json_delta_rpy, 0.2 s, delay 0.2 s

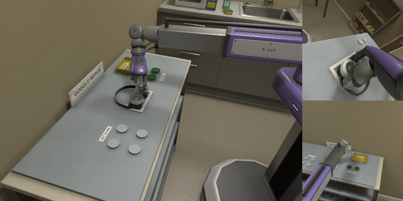R 714 -102 907, -1 -1 -100, -12 99 -1, 65, tips 16 7 122, 24 88 123, 6 87 123, -7 29 67, -17 31 58. Base. Camera 686 752 1467, -2 -80 -60, -100 -2 5

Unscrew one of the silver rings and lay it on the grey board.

{"arm": {"position": {"x": 0.5, "y": 0.7, "z": 0.3}, "rotation": {"roll": 0.2, "pitch": -0.3, "yaw": -22.2}, "middle": {"middle_x": 1.0, "middle_y": -0.1, "middle_z": 0.0}, "ring": {"ring_x": -0.8, "ring_y": 0.7, "ring_z": 1.8}, "little": {"little_x": 0.8, "little_y": -0.3, "little_z": -1.7}}}
